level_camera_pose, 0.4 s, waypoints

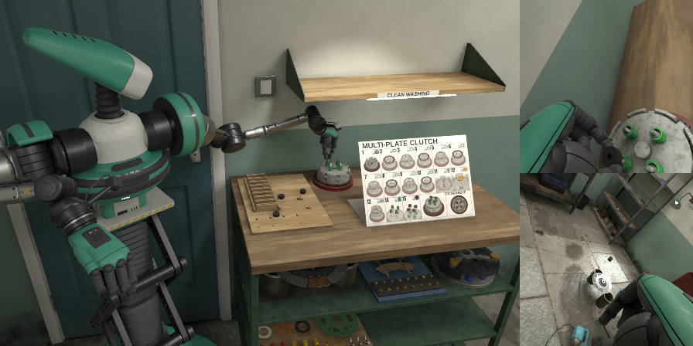R -252 523 566, 10 99 -9, 80 -13 -59, 5, tips 15 32 125, 16 61 126, 7 43 74, -10 40 66, -21 39 59. L 288 683 1551, 0 100 0, -69 0 -73, 9, tips 15 -30 124, 16 -63 125, 7 -45 63, -10 -43 56, -22 -42 51. Base. Camera 801, 0 44 90, 100 0 0
R437631392510599491580487441005t500500500i500500500m500500500r500500500l500500500 L572671638500600500431500427009t500500500i500500500m500500500r500500500l500500500 B500500500

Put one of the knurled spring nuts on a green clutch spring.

Ri501500500 L572672638499600501431500427000t502485495i502513496m500500501
